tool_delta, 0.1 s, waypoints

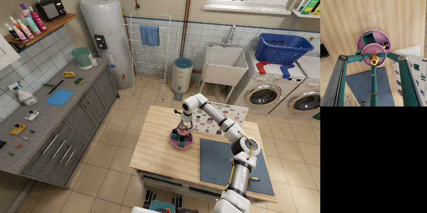R 176 916 518, 0 100 0, 84 0 55, 23, tips 0 -17 198, 16 8 199, -15 10 199. Base. Camera 1110, 0 78 63, 100 0 0

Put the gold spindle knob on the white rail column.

R498500502500500597485t499514496i477491491m522486491 B500500500
